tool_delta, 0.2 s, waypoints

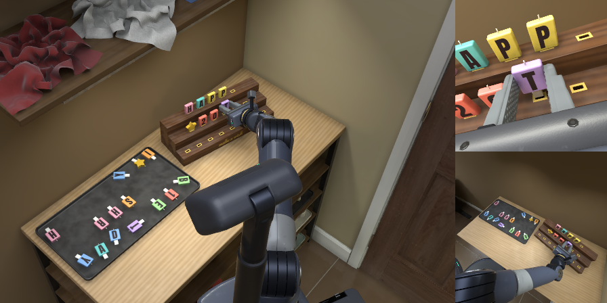R 46 1338 1422, -57 33 75, 80 0 61, 31. Base. Camera 1461, 3 74 67, 100 -4 0

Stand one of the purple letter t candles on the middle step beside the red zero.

R495500502500500500496
